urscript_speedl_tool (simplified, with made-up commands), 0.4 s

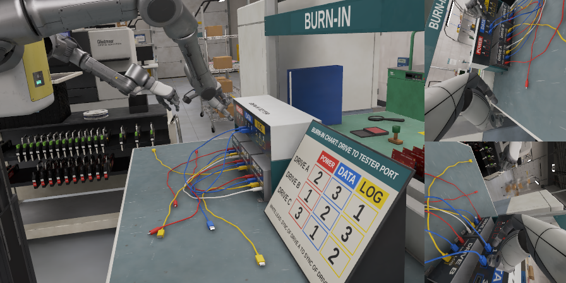R 39 287 1305, 59 81 6, -13 2 99, 11, tips 15 31 134, 17 70 135, 7 47 77, -11 44 70. L -208 317 1697, 27 82 50, -88 0 47, 15, tips 15 -29 134, 17 -72 135, 7 -47 80, -11 -43 71. Base. Camera 523, -2 28 96, 100 7 0

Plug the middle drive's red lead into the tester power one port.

right: speedl(in_tool([0.000, -0.005, 0.000, 0.00, 0.00, 0.00]), a=5)
right: rq_move(227)
right: set_thumb([0.000, 0.000, 0.000])
right: set_index([0.000, 0.000, 0.000])
right: set_middle([0.001, -0.002, 0.005])
right: set_ring([0.000, -0.001, 0.002])
left: speedl(in_tool([0.002, -0.003, -0.004, 0.00, 0.00, 0.00]), a=5)
left: rq_move(218)
left: set_thumb([0.000, 0.000, 0.000])
left: set_index([0.000, 0.000, 0.000])
left: set_middle([0.000, 0.000, 0.000])
left: set_ring([0.000, 0.000, 0.000])
set_base([0.000, 0.028, 0.000])
